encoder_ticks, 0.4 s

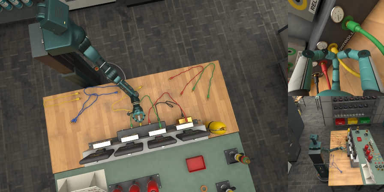R joints 53 30 41 51 48 131, 341 -587 52, 1 -89 -46, -1 46 -89, 5, tips 0 -10 136, 11 6 137, -8 5 137. Torso joints 639. Base. Camera 376 -567 1482, 3 14 -99, 98 -21 0
2656,2387,2515,2631,2590,3538,5,0,-10,136,11,6,137,-8,5,137,639,0,0,2048

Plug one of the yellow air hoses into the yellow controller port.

2656,2388,2514,2631,2588,3539,35,0,-26,137,23,13,136,-23,13,136,639,0,0,2048
